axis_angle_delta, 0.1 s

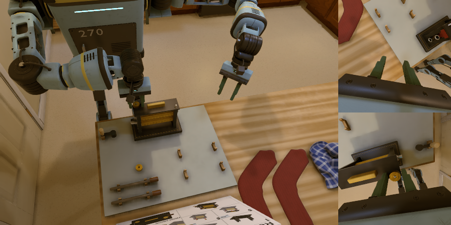R 403 78 165, 0 1 -100, -4 -100 -1, 35. L 437 435 179, 29 -30 -91, -71 -71 1, 44. Base. Camera 971 38 872, -57 17 -80, 24 97 4

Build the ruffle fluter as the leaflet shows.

right position: 0.1 -0.1 0.8; rotation: 0.14 0.25 -0.96 0.1
left position: 0.0 0.0 0.0
base: 0.0 0.0 0.0
